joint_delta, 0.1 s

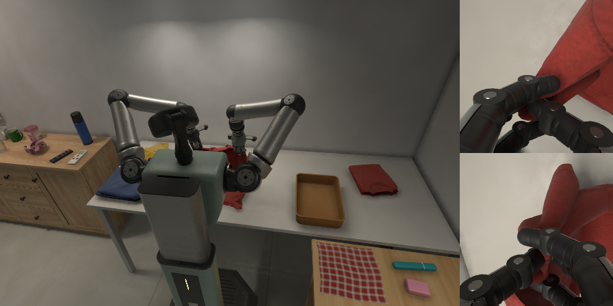R joints 135 33 -116 126 -69 12 2, 488 -144 248, 30 -1 -95, -95 3 -30, 0, tips 0 -1 142, 23 -6 141, 0 15 149, -23 -7 142. L joints 136 29 -118 123 -65 13 -148, 499 114 254, 31 -2 -95, -82 -51 -26, 0, tips 0 1 142, 23 11 141, 0 -14 150, -23 7 141. Torso joints 676. Base. Camera -712 -354 1108, 79 18 -58, 18 -98 -7

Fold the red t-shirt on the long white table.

R465485467452528472464500t500516490i500500500m500479491r500498498 L459485476449518477463500t500483489i500500500m500523490r500501500 B500500500
